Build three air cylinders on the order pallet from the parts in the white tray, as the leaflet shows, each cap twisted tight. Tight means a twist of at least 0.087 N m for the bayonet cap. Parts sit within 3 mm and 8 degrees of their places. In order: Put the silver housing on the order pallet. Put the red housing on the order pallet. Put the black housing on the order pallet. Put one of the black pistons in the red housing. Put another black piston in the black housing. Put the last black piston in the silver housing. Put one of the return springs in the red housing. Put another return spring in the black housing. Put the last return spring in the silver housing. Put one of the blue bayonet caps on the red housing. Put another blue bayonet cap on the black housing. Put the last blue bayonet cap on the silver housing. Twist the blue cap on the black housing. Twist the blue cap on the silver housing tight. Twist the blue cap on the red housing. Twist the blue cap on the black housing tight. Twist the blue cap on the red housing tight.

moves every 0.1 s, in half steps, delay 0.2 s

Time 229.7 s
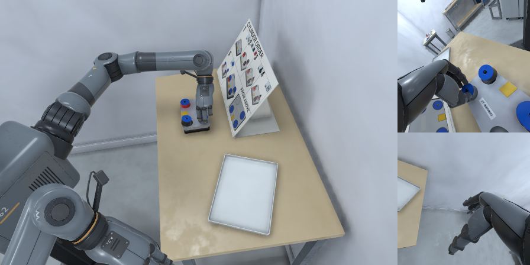C551 R462647294501600500589500455096t517487622i529606623m506607625r482607621e394641238 L490708445501600500510500600021t519472623i525436624m506434624r487459559e411655463

L500524506500520503500t499487497
Lt500488497m500505498r500500499
Lt499489497i500504499
hold
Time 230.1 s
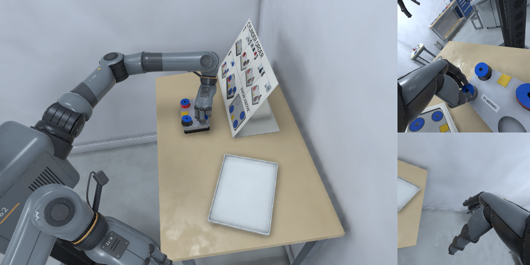C551 R462647294501600500589500455096t517487622i529606623m506607625r482607621e394641238 L490708445500600500528500596021t519472623i525436624m506434624r486457557e415654462

hold
hold
L500524506500504500500t500488497
L500524506500518500500
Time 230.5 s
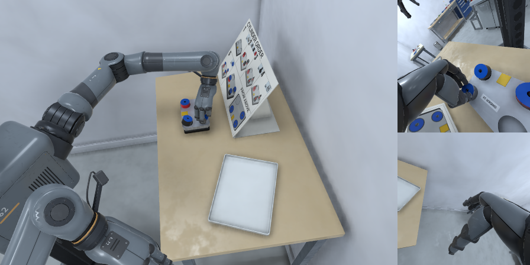C551 R462647294501600500589500455096t517487622i529606623m506607625r482607621e394641238 L490708445500600500528500596021t519472623i525435624m506433624r486457557e415654462

L500526506499532501500i500505499
L500526506500538503500m500506498
L500524506500538503500
L500526506500538500500
